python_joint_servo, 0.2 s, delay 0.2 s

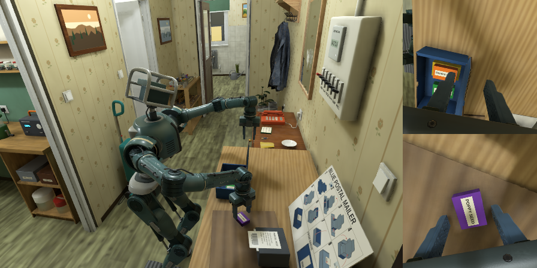R joints 100 44 -111 87 98 -76 89, 518 -258 56, -1 -1 -100, 75 66 -1, 63. L joints 99 31 -78 78 98 -103 -42, 527 155 235, 0 -10 -100, 100 -1 0, 44. Torso joints 378. Base. Camera 565 -1049 856, -23 87 -44, 97 22 -7
right.servo_j([1.738, 0.765, -1.946, 1.511, 1.710, -1.331, 1.551])
right.gripper.move(0.063)
left.servo_j([1.725, 0.547, -1.365, 1.355, 1.713, -1.805, -0.732])
left.gripper.move(0.044)
torso.move(0.378)
base.move(0.000, 0.000, 0.000)

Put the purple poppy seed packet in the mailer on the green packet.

right.servo_j([1.710, 0.752, -1.984, 1.497, 1.701, -1.272, 1.541])
left.servo_j([1.722, 0.543, -1.350, 1.350, 1.707, -1.818, -0.732])
torso.move(0.375)
